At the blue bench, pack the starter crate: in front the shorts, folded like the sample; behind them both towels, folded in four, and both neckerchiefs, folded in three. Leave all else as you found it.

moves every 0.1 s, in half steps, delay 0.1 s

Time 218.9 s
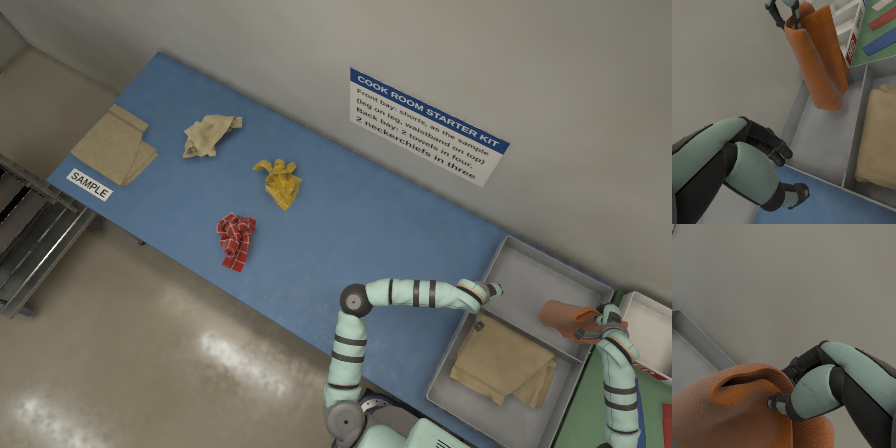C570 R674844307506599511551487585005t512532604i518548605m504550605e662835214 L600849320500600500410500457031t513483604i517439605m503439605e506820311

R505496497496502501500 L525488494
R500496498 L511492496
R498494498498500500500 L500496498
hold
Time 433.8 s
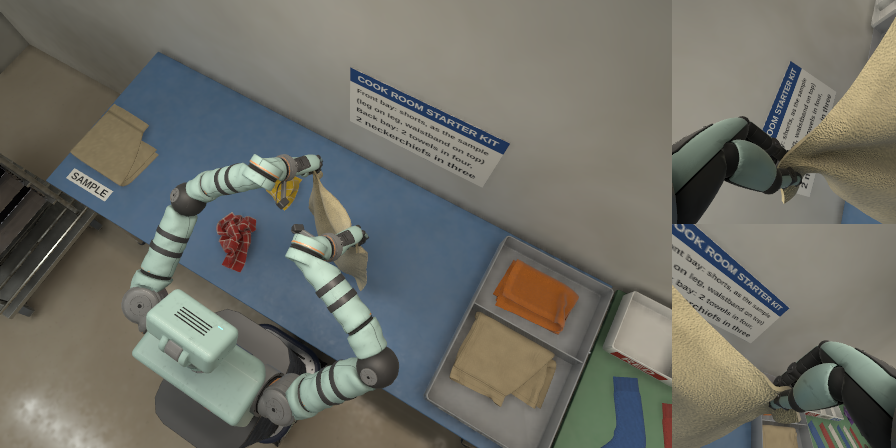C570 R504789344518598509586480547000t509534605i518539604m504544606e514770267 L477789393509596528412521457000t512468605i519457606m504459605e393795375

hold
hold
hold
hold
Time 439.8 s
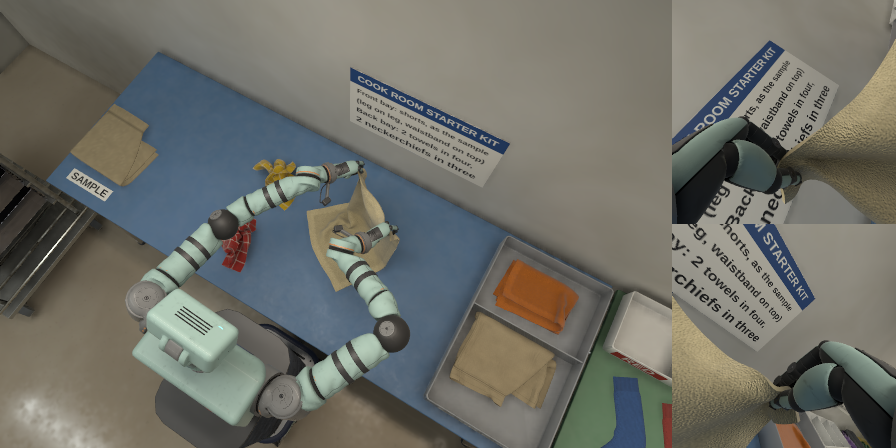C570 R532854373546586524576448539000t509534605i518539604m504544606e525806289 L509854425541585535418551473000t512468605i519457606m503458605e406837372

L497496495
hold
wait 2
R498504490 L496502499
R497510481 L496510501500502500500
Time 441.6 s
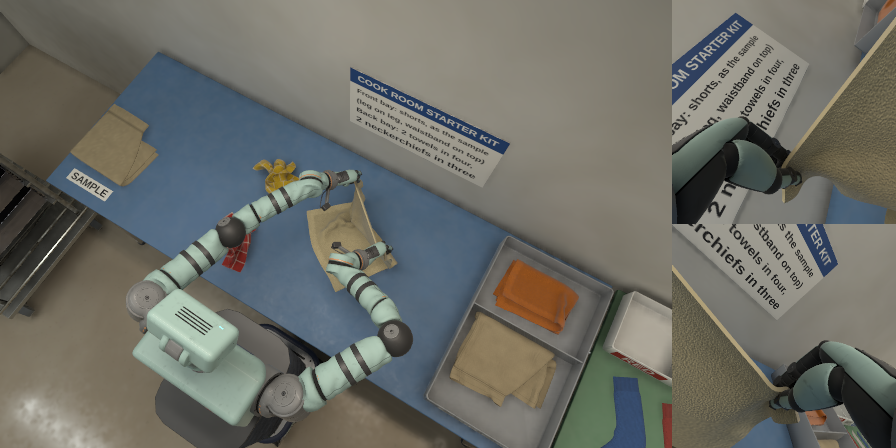C570 R528876363535592517583461540000t509534605i518539604m504544606e528816287 L506877426530591530413539471000t512468605i519457606m504459605e411841367

R478532488494500513500 L471530491494496513500
R474532488494500515500 L467532491494496513500
R472530487494498515500 L465530490494496513500
R472530487494498513500 L463528490494498515500
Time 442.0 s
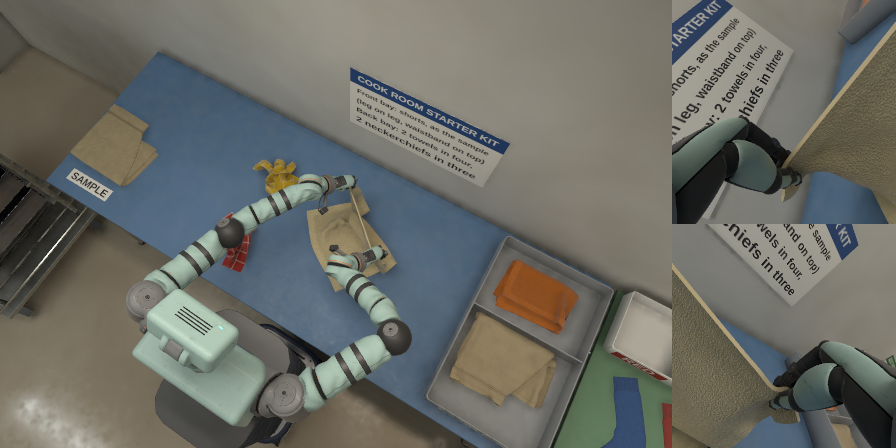C570 R524885361526596513586471541000t509534605i518539604m504544606e528818288 L502885424521594527410529467000t512468605i518457606m504459605e409844368

R469530489492500513500 L463528490494498515500
R469530489492500513500 L465528489496498514500
R472528487494500511500 L465530490496498512500
R472528487496500510500 L465528490496498510500
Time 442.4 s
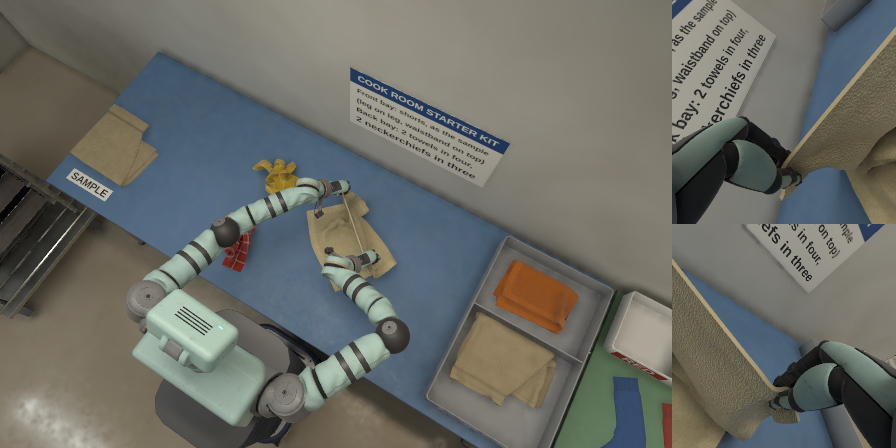C570 R517892359516598508589482543000t509534605i518539604m504544606e527822289 L495892422510597523408518465000t512468605i518457606m504459605e404848370

R470530487496500510500 L465528489496498510500
R470528487496500510500 L465528490496498510500
R470528487497500508500 L467526491497498508500
R470528487495500507500 L467526491497498508500
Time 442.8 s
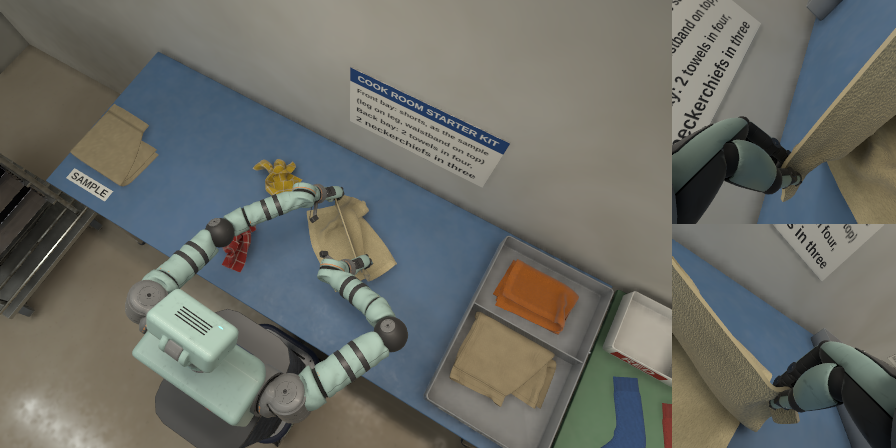C570 R511899357510599505590489543000t509534605i518539604m504544606e526826291 L488899420503598521408511464000t512468605i518457606m504459605e399853371

R474522488495498507500 L471522491497498508500
R481514491 L479514495497498506500
R491506495500500502500 L484506498
R497500495 L492498499
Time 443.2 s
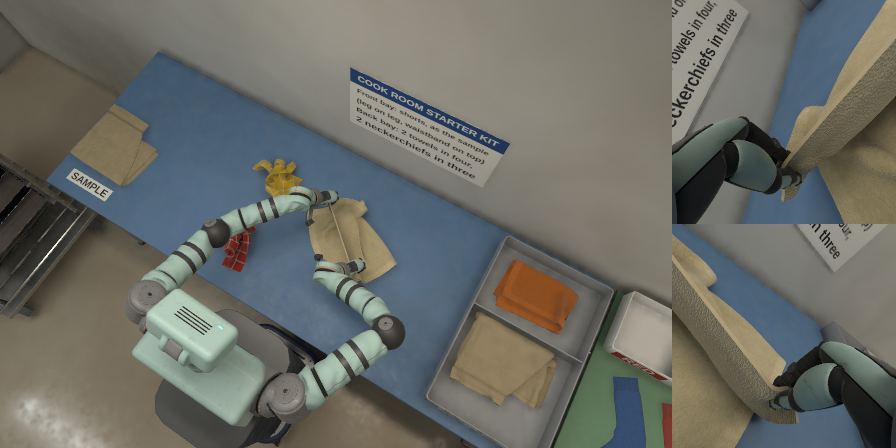C570 R506904355506600502590494544000t509534605i518539604m504544606e525829292 L483904418498598518408506462000t512468605i518457606m504459605e395856372

hold
hold
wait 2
R498482498 L496480501500500498500
R498464498e502474500 L496462499498500498500e494482513
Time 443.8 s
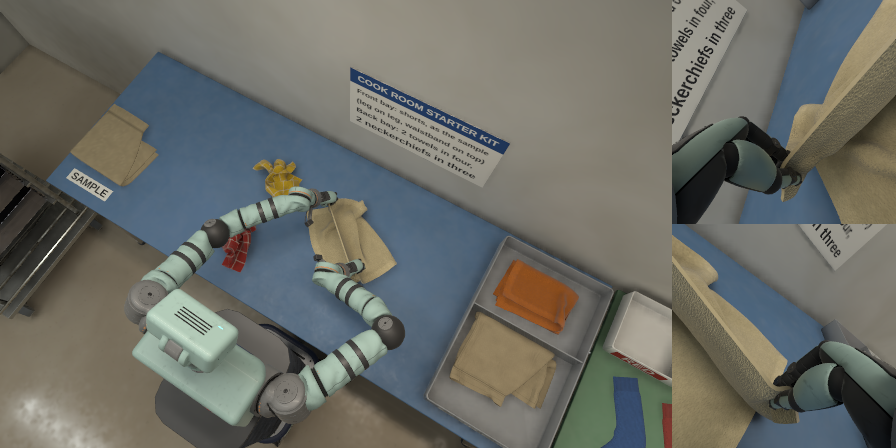C570 R505904355505600502590494543000t509534605i518539604m504544606e525828292 L483904418498598518408505462000t512468605i518457606m504459605e394856372

R498446498500500498500 L496444499498500498500
R498432498501500496500 L494432499497500495500
R498424498503500496500 L494424499497500493500
R498424498503500496500 L496424499497500493500
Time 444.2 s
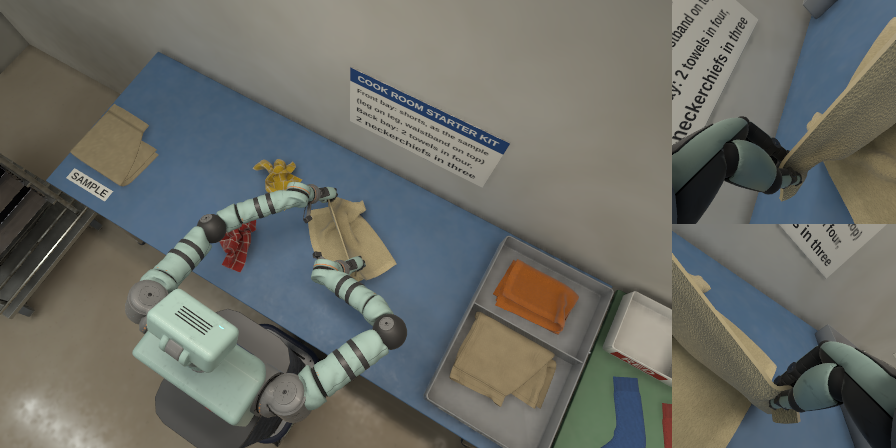C570 R505894355506600503590493543000t509534605i518539604m504544606e526822292 L483894417501599516408507462000t512468605i518457606m504459605e392853375

R498426500501500496500 L496424499497500495500
R498426500501500496500 L494424501497500495500
R496426499 L494424499499500496500
R492426497500500498500 L492424499
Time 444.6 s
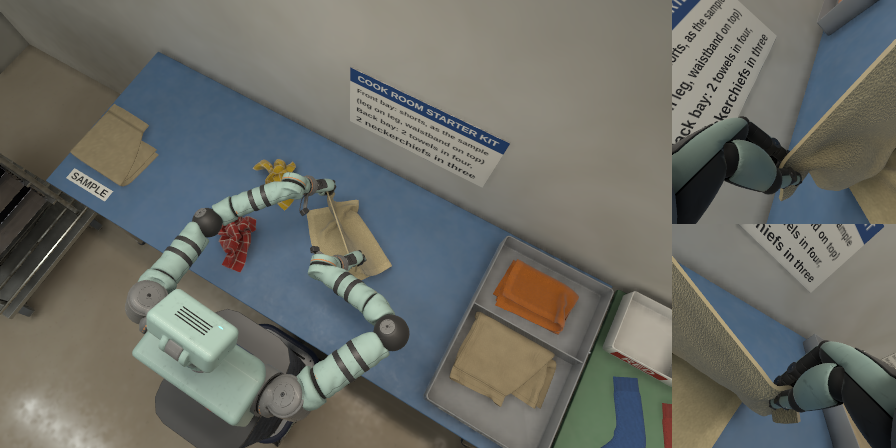C570 R505878355509599505590490543000t509534605i518539604m504544606e526811290 L483879417505599514408510462000t512468605i518457606m504459605e390847378

R491426495 L490424496500500498500
R489426494500500498500 L488422496
R487428494500500498500 L485424496500500498500
R485428494500500498500 L483424493
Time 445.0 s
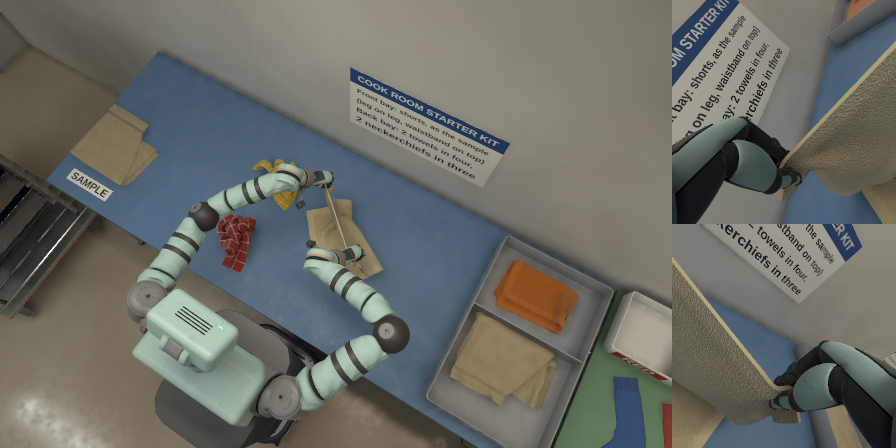C570 R504863355510599505590488543000t509534605i518539604m504544606e524801287 L482863417507599514408512462000t512468605i518457606m504459605e389840381

R485428494500500498500 L481424493
R483428491 L481426493500500498500
R481428491500500498500 L481426495
R481430491 L479426493502500498500
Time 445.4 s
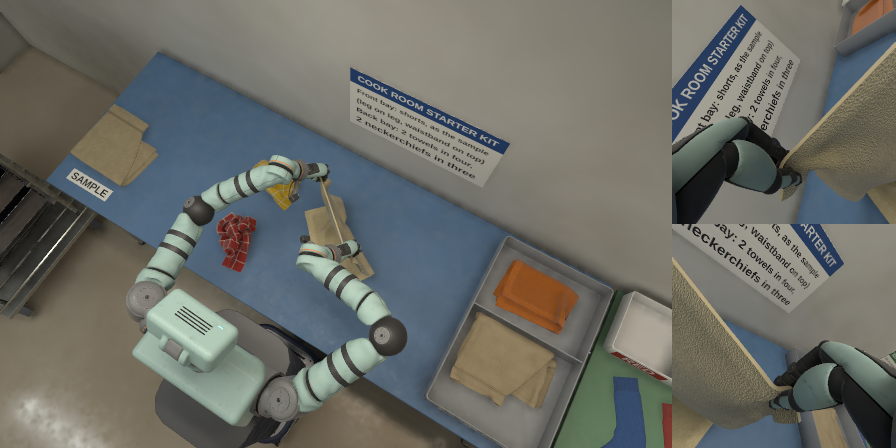C570 R501847354512599506589487543000t509534605i518539604m504544606e522791285 L478848416508599514408513463000t512468605i518457606m504459605e387833383

R481432491 L477426492
R479432491 L475430492
R475432490 L473430492
R472432487 L471430489
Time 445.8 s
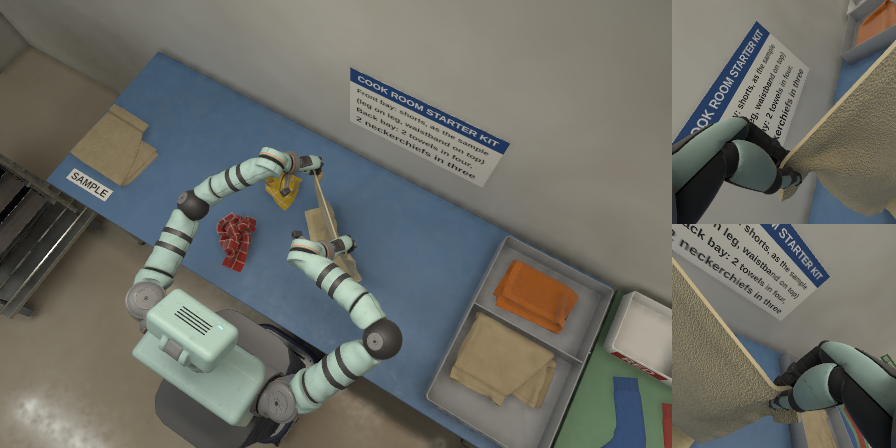C570 R496831352512599506589487543000t509534605i518539604m504544606e516780282 L474831414509598515408514463000t512468605i518457606m504459605e385824384

R470434487 L467430489
R468434487e479470495 L465430489
R466436487 L463432488
R466438487 L464436486
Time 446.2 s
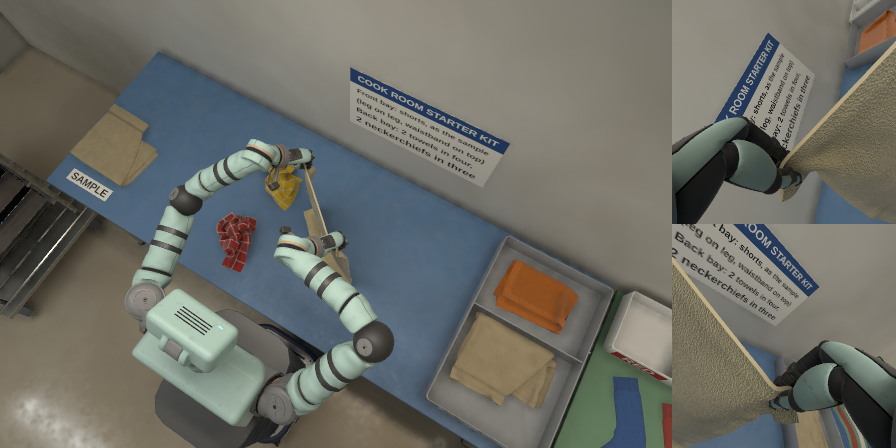C570 R490818350512599506589486543000t509534605i518539604m504544606e512774280 L468818412509598515408514463000t512468605i518457606m504459605e382818384

R472450487 L467448489
R480464489 L475460492
R489480492 L486476496
hold
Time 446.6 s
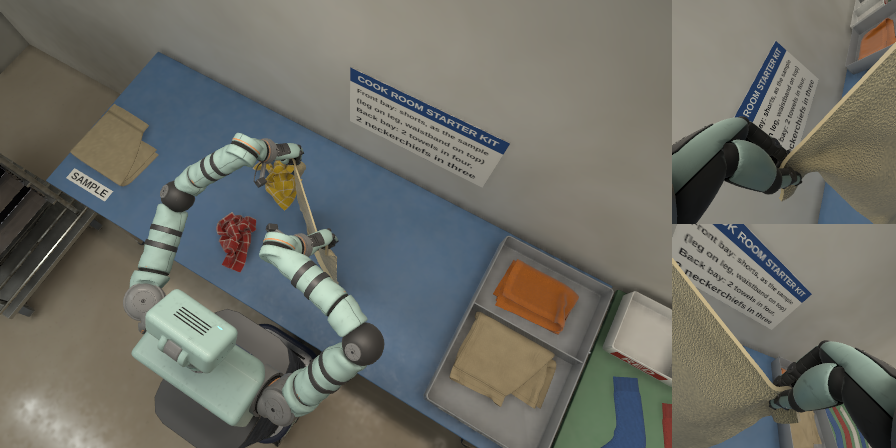C570 R484808348512599506589486543000t509534605i518539604m504544606e506767278 L462808410509598515408514463000t512468605i518457606m504459605e379811385

R502498498
hold
hold
hold
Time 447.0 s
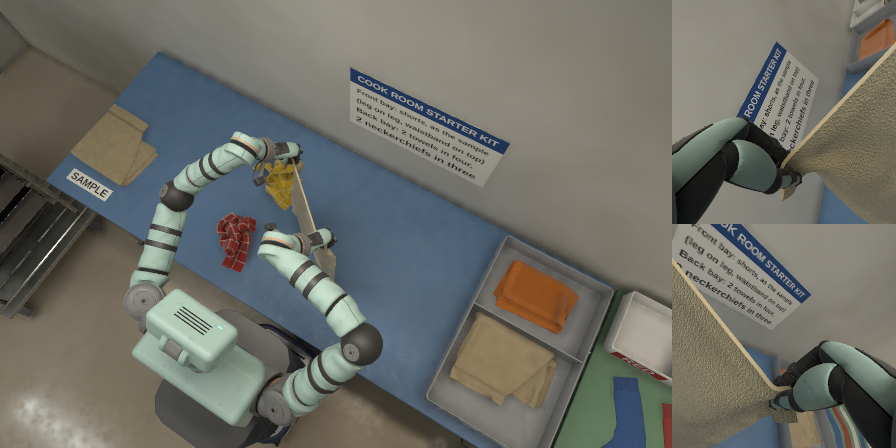C570 R484807348512599506589487543000t509534605i518539604m504544606e506766278 L462807410509598515408514463000t512468605i518457606m504459605e379811384

hold
hold
hold
hold
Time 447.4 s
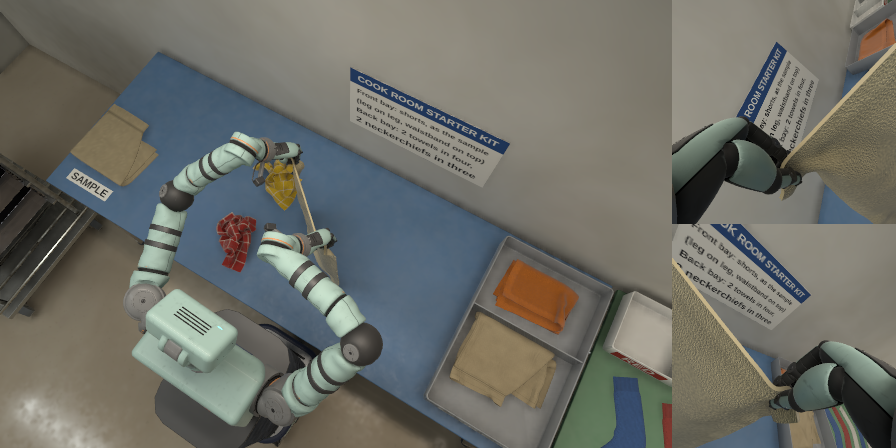C570 R484807348512599506589486543000t509534605i518539604m504544606e506766278 L461807410509598515408514463000t512468605i518457606m504459605e379811384

hold
hold
hold
hold
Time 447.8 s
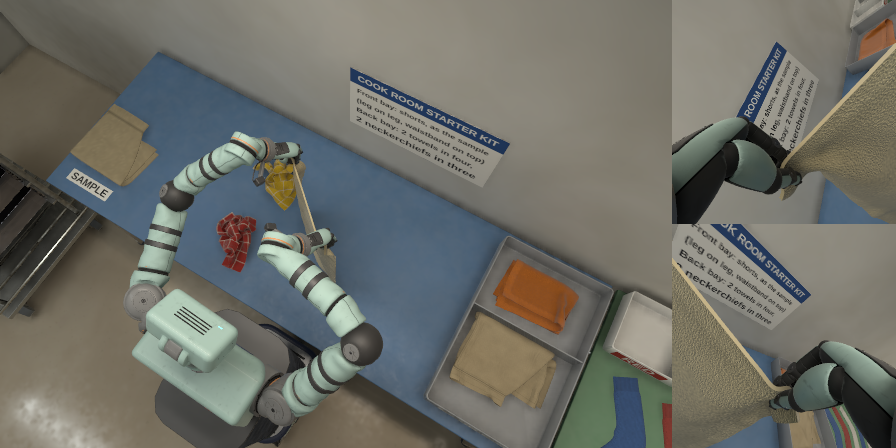C570 R484807348512599506589487543000t509534605i518539604m504544606e506766278 L461807410509598515408514463000t512468605i518457606m504459605e379811384

hold
hold
hold
hold
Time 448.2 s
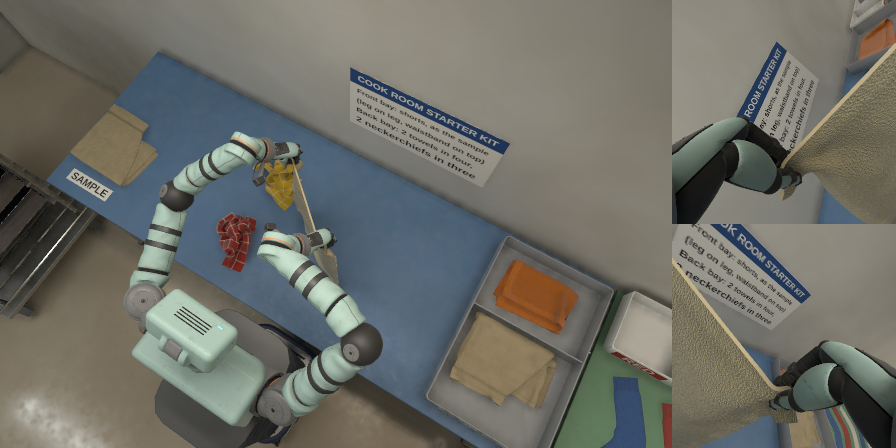C570 R484807348512599506589487543000t509534605i518539604m504544606e506766278 L461807410509598515408514463000t512468605i518457606m504459605e379811384

hold
hold
hold
hold
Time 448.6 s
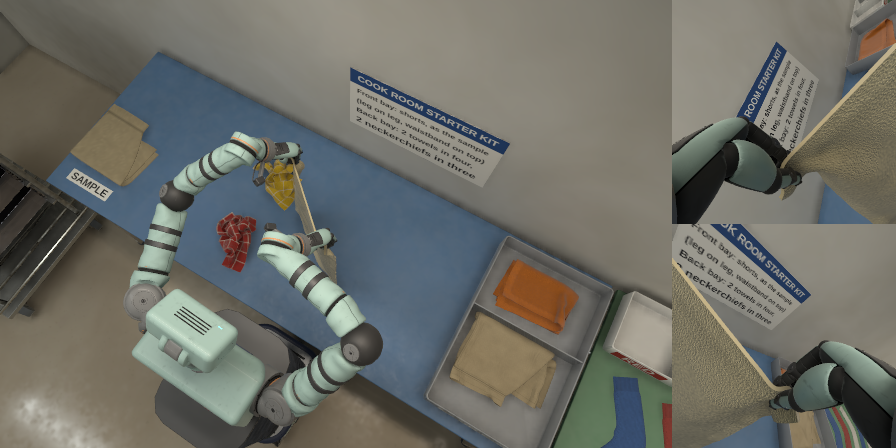C570 R484807348512599506589487543000t509534605i518539604m504544606e506766278 L461807410509598515408514463000t512468605i518457606m504459605e379811384

hold
hold
hold
hold
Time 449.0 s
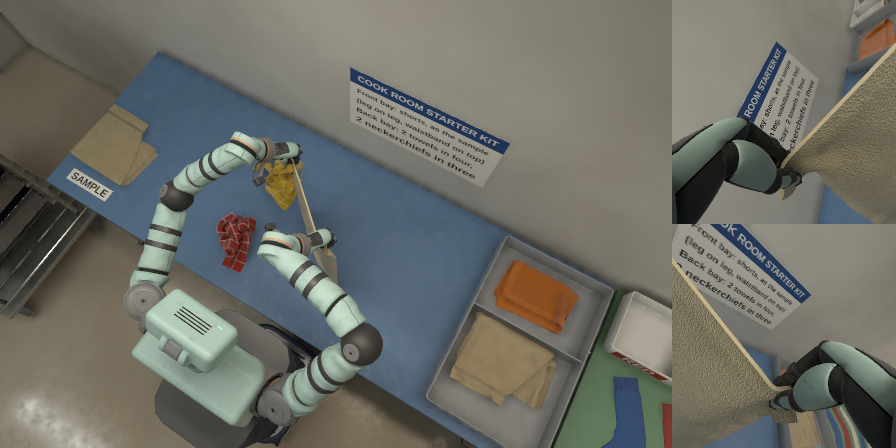C570 R484807348512599506589487543000t509534605i518539604m504544606e506766278 L461807410509598515408514463000t512468605i518457606m504459605e379811384

hold
hold
hold
hold
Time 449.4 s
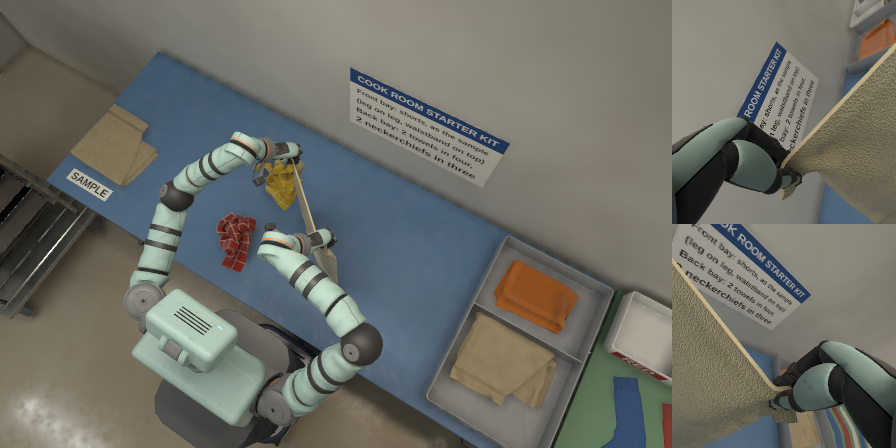C570 R484807348512599506589487543000t509534605i518539604m504544606e506766278 L461807410509598515408514463000t512468605i518457606m504459605e379811384

hold
hold
hold
hold
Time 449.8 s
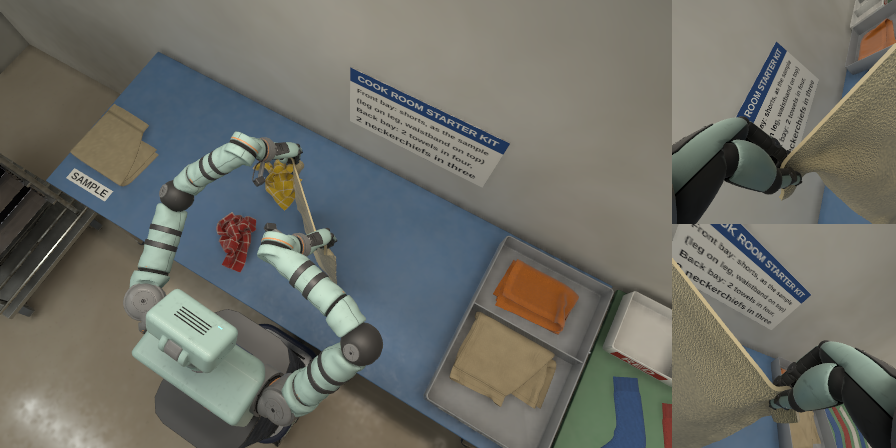C570 R484807348512599506589487543000t509534605i518539604m504544606e506766278 L461807410509598515408514463000t512468605i518457606m504459605e379811384

hold
hold
hold
hold
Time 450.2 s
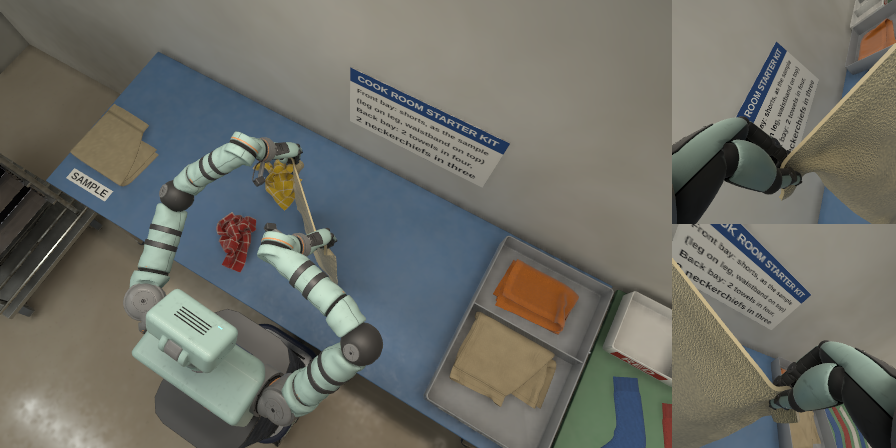C570 R484807348512599506589487543000t509534605i518539604m504544606e506766278 L461807410509598515408514463000t512468605i518457606m504459605e379811384

hold
R508506499502500498500 L506502501504500501500
R518512503 L516510502510500502500
R531520507503500496500 L528518504516500502500
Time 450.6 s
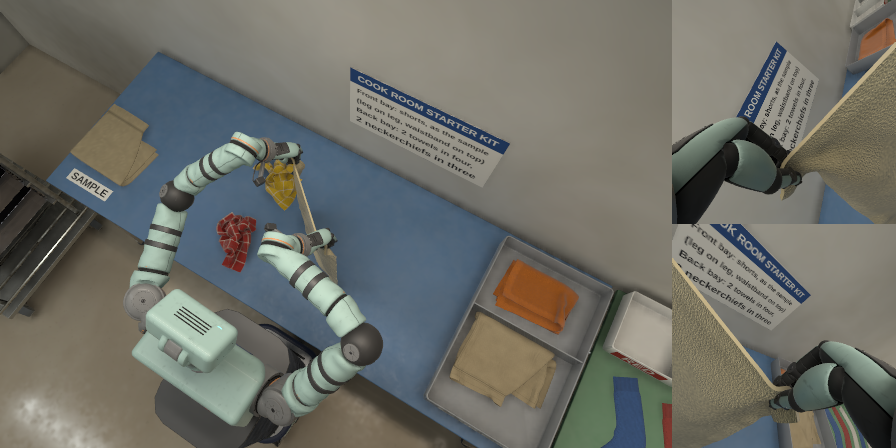C570 R484807348513599506589486543000t509534605i518539604m504544606e506767278 L462808410509598516408514463000t512468605i518457606m504459605e379811384

R539526510503500494500 L535524508520500503500
R541530510503500494500i496478487 L539528510518502501500
R539532510503500494500 L537530512512502498500
R537534510503500492500 L535532511509502493500
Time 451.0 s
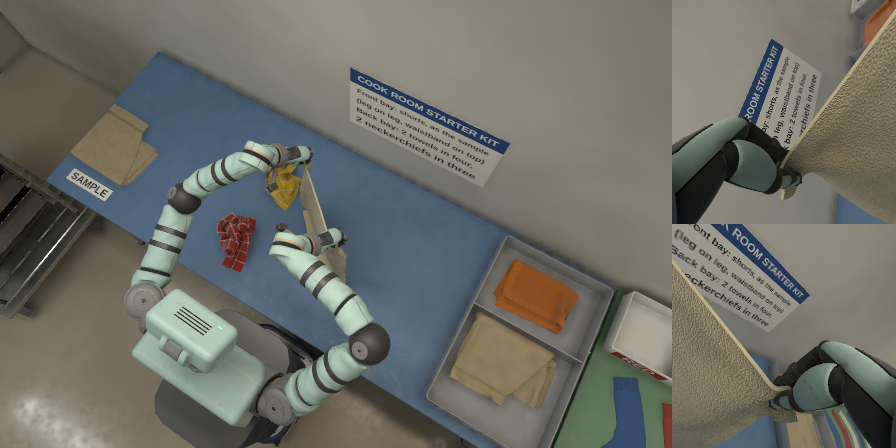C570 R492813351516598508589482543000t509534605i518539604m504544606e511772279 L470813413507596528408517466000t512468605i518457606m504459605e384814384

R535534510504500490500e527538510 L533532509505502491500
R535534510505500491500 L533532511504502490500
R535536510505500491500 L535532511504502490500
R537536510505498491500 L533534511503502492500
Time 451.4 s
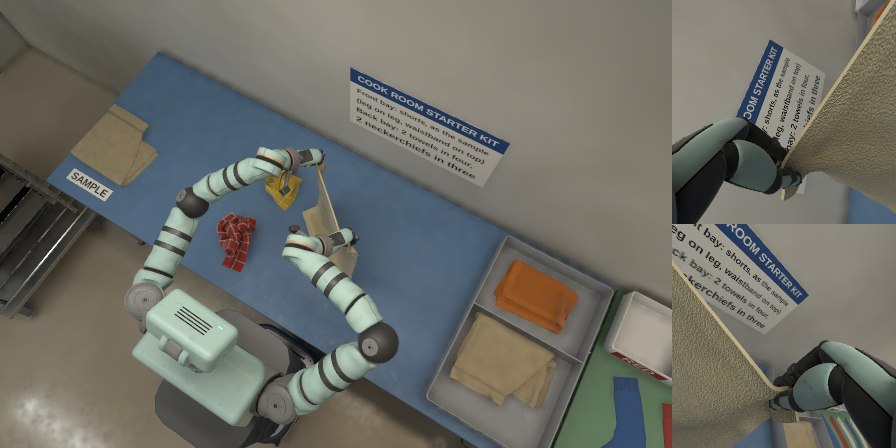C570 R501821354522597511587475542000t509534605i518539604m504544606e517780280 L479822416513594533408524468000t512468605i518457606m504459605e389822382

R537536510505498491500 L533534509503502492500
R535536510504500490500 L533534511505502491500
R535536510504500490500 L533534511504502490500
R535536510505500491500 L533532511502502490500
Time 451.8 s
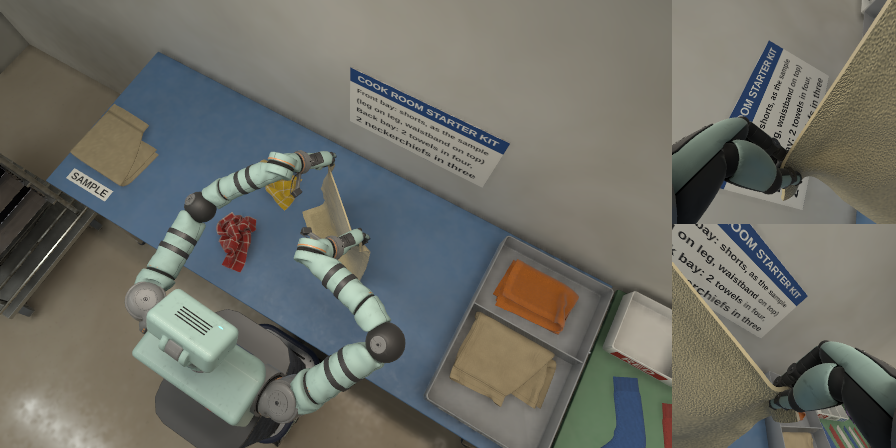C570 R508829357528595513586469541000t509534605i518539604m504544606e520785281 L486829419519592535409530470000t512468605i518457606m503459605e392826381

R537536510505500491500 L535534511502502488500
R541536510505500491500 L537534512502504488500
R543536513505500491500 L538532514500504488500
R543536513505500491500 L540532514500502488500
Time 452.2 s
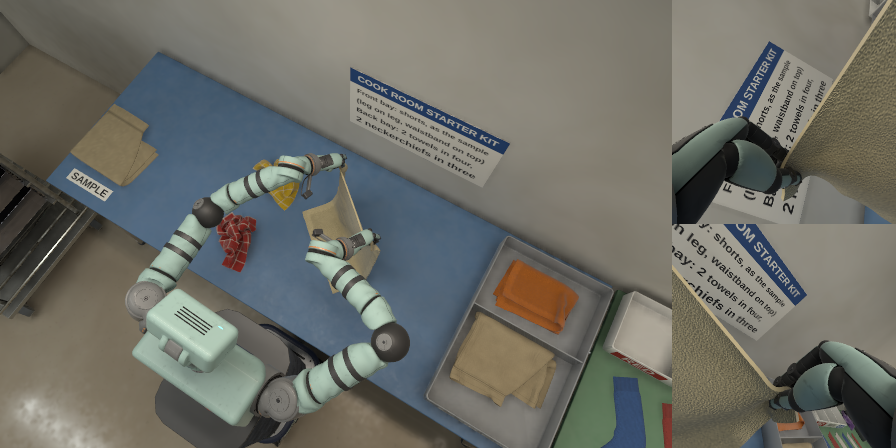C570 R517837360534593516583462540000t509534605i518539604m504544606e524792282 L495837422526590535411537473000t512468605i518457606m503459605e397830379

R541536510506498489500 L538532514500502488500
R537536510506498489500 L532532513500502488500
R531538509506500489500 L529534511500502488500
R523540506506500489500 L521536507500502488500
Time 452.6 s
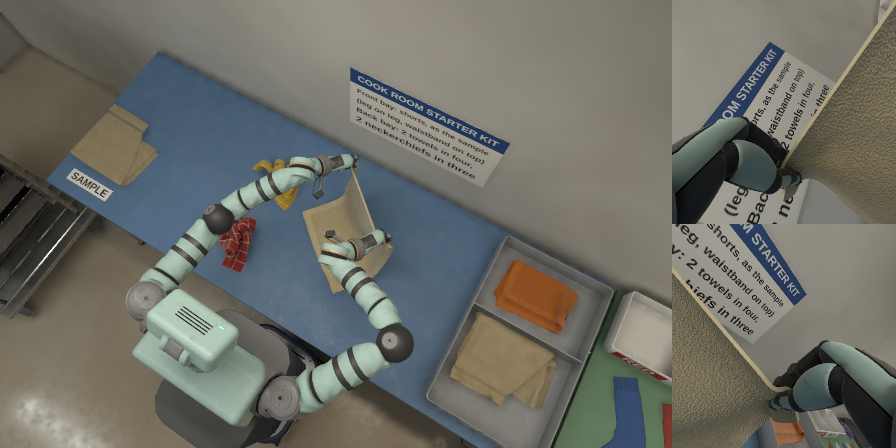C570 R526845363541589520580455539000t509534605i518539604m504544606e527799282 L504845425534587534414544474000t512468605i518457606m503459605e404832374

R516542502504500490500 L512538504500502488500
R508546501 L506542503
R504550501 L500546502
R502552498500498502500 L498548498
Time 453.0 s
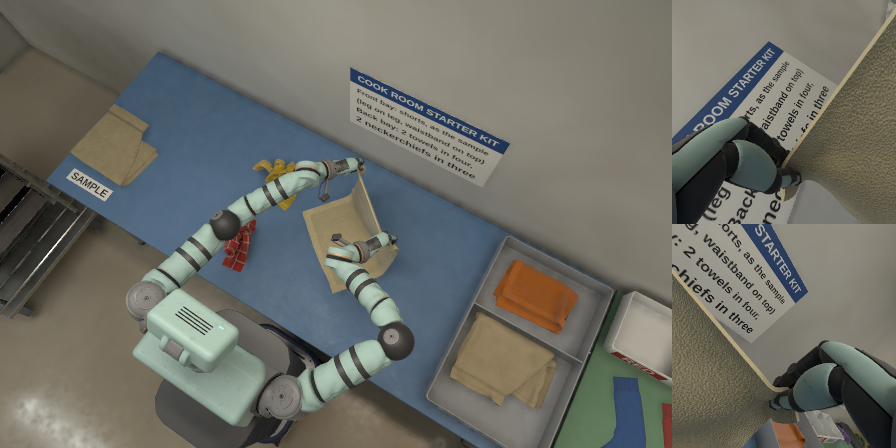C570 R531854365546586522578449537000t509534605i518539604m504544606e528806284 L509855427541585534417550475000t512468605i518457606m503459605e408836371

R501552496 L496550497500498502500
R497552495499500506500 L492548497499498508500
R491552495496500512500 L487548494500498514500
R485550494494500513500 L481546491501496516500
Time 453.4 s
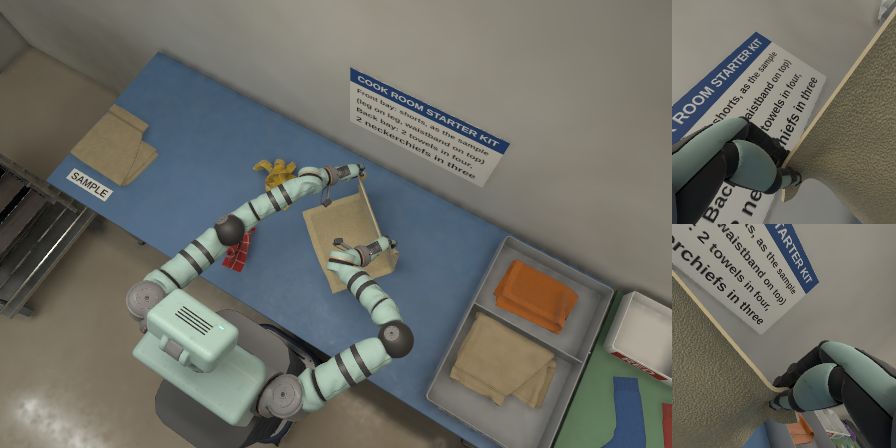C570 R531866365544587521579451538000t509534605i518539604m504544606e528812286 L509866427539586534416548474000t512468605i518457606m503459605e411839368

R481550491494500513500e499520508 L477546490501496516500
R477546490494500513500e499516506 L473544490499496516500
R475544490492498515500e496518510 L471540489499496518500
R474542488491498517500 L467538489499496518500
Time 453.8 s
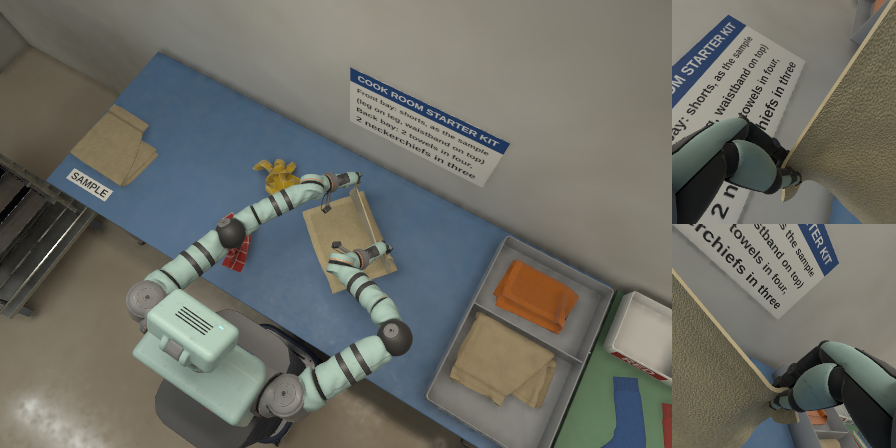C570 R528877364535592517583461539000t509534605i518539604m504544606e528816287 L506878426527590535412538472000t512468605i518457606m503459605e410843367

R470542487493500517500 L466538487499494518500
R466540487493500517500 L464538484497494520500
R466538485491500517500 L462536486497496520500
R464538484492500515500 L462534486499496518500
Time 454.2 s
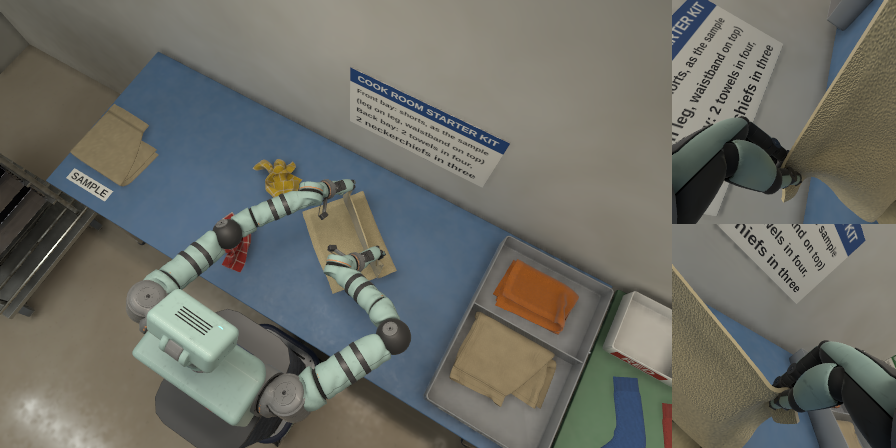C570 R521888361521597511588476542000t509534605i518539604m504544606e527821289 L498888423511593535408523468000t512468605i518457606m504459605e405849369

R464538486494500513500 L462534486499494516500e478516509
R464536486494500513500 L460534486498494512500e476518510
R464536486494498511500 L460536486496496512500
R464536484495498509500 L462532486498498512500
